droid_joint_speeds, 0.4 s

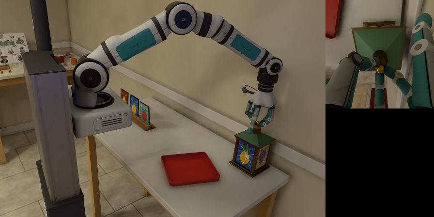R joints 20 51 68 0 60 28, 692 -235 1084, 0 -1 -100, 66 -75 1, 15, tips 0 -15 144, 94 -31 144, 9 13 144, -9 12 143, -100 -33 140. Torso joints 845. Base. Camera -176 -884 1591, 47 78 -42, 87 -50 4

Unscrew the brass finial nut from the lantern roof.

[0.00, 0.03, 0.00, 0.00, -0.02, 0.13, 0.86, 0.000, -0.009, 0.001, 0.000, -0.002, 0.000, 0.006, 0.009, 0.000, -0.002, 0.003, 0.001, -0.007, -0.002, -0.004, 0.000, 0.000, 0.000, 0.000]
